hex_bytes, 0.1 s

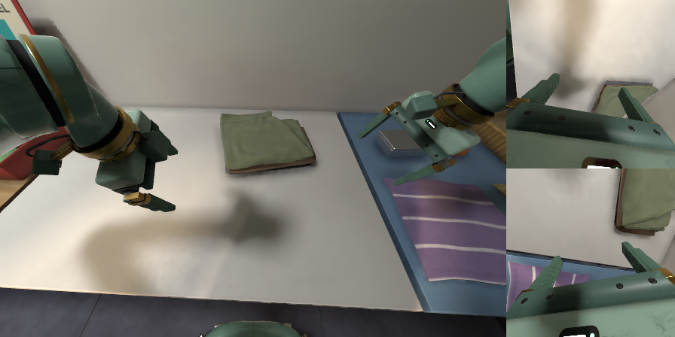R 274 274 267, -24 95 20, -41 -28 87, 110. L -163 275 211, 14 96 25, -15 -23 96, 110. Base. Head 0 50. Camera 448, 0 76 64, 100 0 0

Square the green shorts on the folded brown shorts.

done
